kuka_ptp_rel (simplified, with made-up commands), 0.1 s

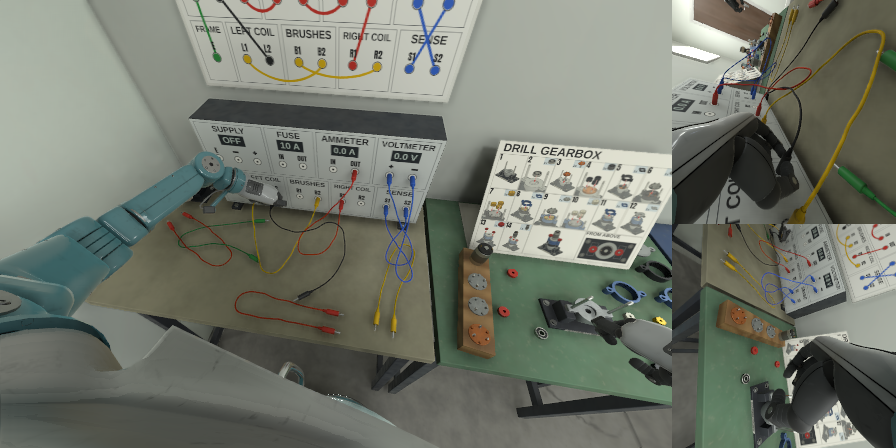R joints -8 30 25 130 53 -83 -51, 376 -371 163, 30 -26 -92, 66 75 0, 11, tips 18 28 106, 17 66 108, 6 43 74. L joints 32 49 -28 68 93 -55 -104, 539 394 66, 48 9 -87, -19 98 0, 2, tips 17 -34 106, 18 -57 108, 6 -45 63. Torso joints 405. Base. Head 21 51. Camera 110 28 617, 59 23 -77, 36 -93 0

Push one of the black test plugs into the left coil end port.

R: PTP_REL {A1 -0.02, A2 -0.01, A3 0.01, A4 0.05, A5 -0.01, A6 -0.01, A7 0.02}
R: GRIP(11.3)
L: PTP_REL {A1 1.08, A2 -0.64, A3 -0.12, A4 -1.84, A5 0.39, A6 -1.30, A7 -1.54}
L: GRIP(0.0)
